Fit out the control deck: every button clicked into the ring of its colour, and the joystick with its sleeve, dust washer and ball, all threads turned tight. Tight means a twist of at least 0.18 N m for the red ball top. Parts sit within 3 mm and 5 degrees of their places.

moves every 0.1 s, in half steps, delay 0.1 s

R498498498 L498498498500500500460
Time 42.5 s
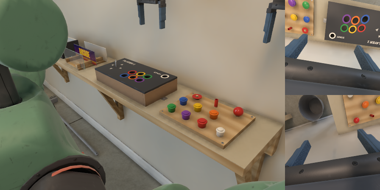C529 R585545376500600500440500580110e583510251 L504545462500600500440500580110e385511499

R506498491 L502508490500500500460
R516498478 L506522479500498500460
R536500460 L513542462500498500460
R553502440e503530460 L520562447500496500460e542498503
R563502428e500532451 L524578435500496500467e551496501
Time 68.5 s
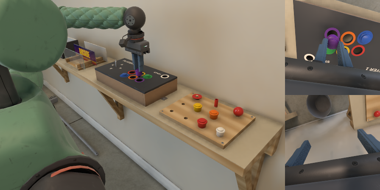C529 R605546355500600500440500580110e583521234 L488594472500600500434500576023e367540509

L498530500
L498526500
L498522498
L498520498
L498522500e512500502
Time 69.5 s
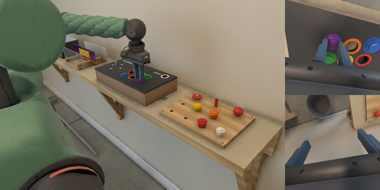C529 R605546354500600500440500580110e583521234 L488604472500600501434500576023e368544510

L498532500
L498522500
L498510500
L498502500
L498496500
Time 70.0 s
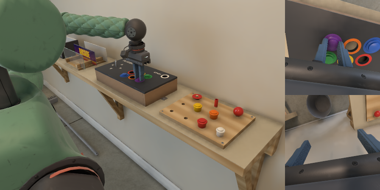C529 R605546355500600500440500580110e583522235 L488604472500600500434500576023e368544510

L498494500
hold
hold
hold
L498494500500500500510
L498494500500500500507
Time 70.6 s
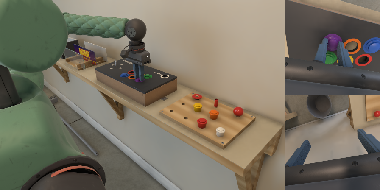C529 R605546355500600500440500580110e583521234 L488604472500600500434500576023e368544510

hold
hold
L500494498
L505482493
L515470484e529472499
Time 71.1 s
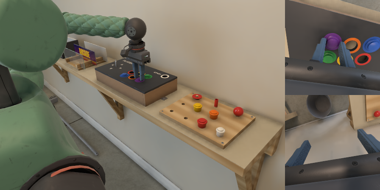C529 R605546355500600500440500580110e583521234 L488603472500600500434500575030e368544510

L536468466e559454498
L558472447e587446499
L575482434e612446497
L582492427e621448495
L580500427e621456491
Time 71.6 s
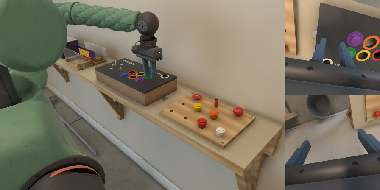C529 R605546355500600500440500580110e583521234 L502597460499600500434499576030e384533509

L580504429e622462485
L580504429e621466481
L578502428e620472478
L580502429e620478474
L580504429e617482470
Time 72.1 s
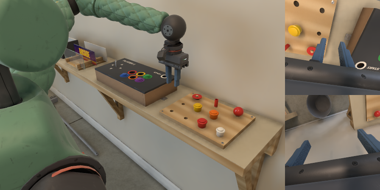C529 R605546355500600500440500580110e583521234 L524599441499600500434499576030e415521505

L577506432e611488467
L570504437e601492467
L551508452e580500473
L532512469
L512506488
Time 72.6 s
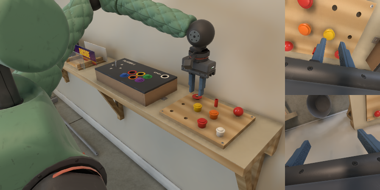C529 R605546354500600500440500580110e583521234 L543601425499600500434499575030e441516496

L500500498
hold
hold
L498512500
L498530500
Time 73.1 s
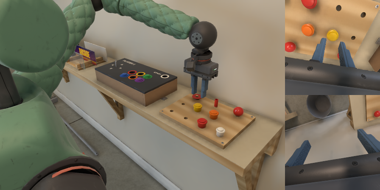C529 R605546355500600500440500580110e583521234 L544602424500600500434500576030e443517495

L496540501
L496542501
L498532500500500498500e518516501
L498522500
L498510500
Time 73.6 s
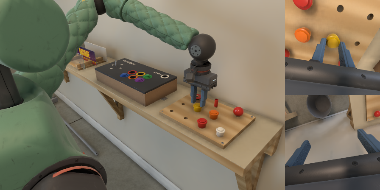C529 R605546355500600500440500580110e583521234 L544612424500600500435500576030e446521497

hold
L496500499500500500484
hold
hold
hold
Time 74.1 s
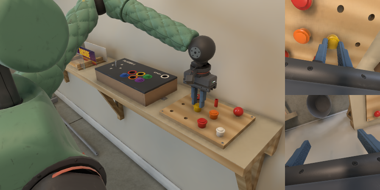C529 R605546355500600500440500580110e583521234 L544613424500600500434500576023e446521496

L498496500
L498482500
L496460501
L493434507e484482497
L485416516e470474499
L467418537e445484511
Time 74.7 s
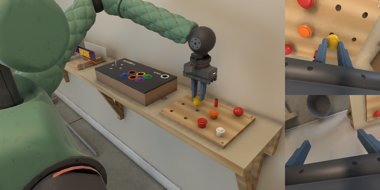C529 R605546355500600500440500580110e583521234 L543604425500600500435500576023e444519496

L447436560e425498523
L434460576e411514533
L431478581e411524533
L431494581e413532531
L429496583e410534529
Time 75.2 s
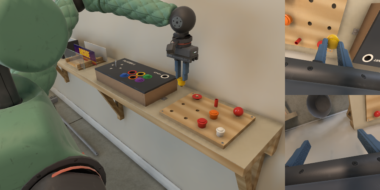C529 R605546355500600500440500580110e583521234 L528592442500600500435500576023e421518502

L429498581e412536525
L429500581e411540523
L428500585e409544519
L429498583e414544513
L429498581e417548512
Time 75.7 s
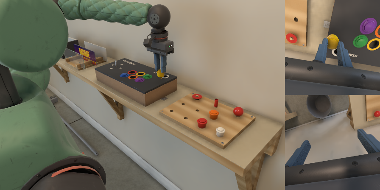C529 R605546355500600500440500580110e583521234 L510592465500600500435500576023e394528508

L431498579e417546508
L434500578e426544503
L437498572e433542500
L451498556e451532500
L467498537e474522499
